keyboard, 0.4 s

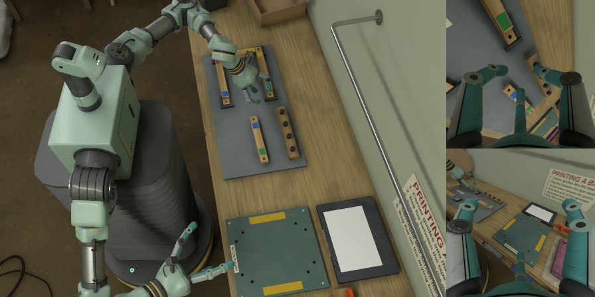R -101 1062 321, 74 25 62, 52 38 -77, 142, tips 0 -82 147, 71 41 147, -71 41 147. L 57 1249 975, 50 86 -7, 86 -48 18, 49, tips 0 33 146, 28 -16 146, -28 -16 146. Base. Camera 1347, -5 86 51, 100 6 0

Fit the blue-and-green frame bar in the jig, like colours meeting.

L> a9 f11 s89 i2 j19
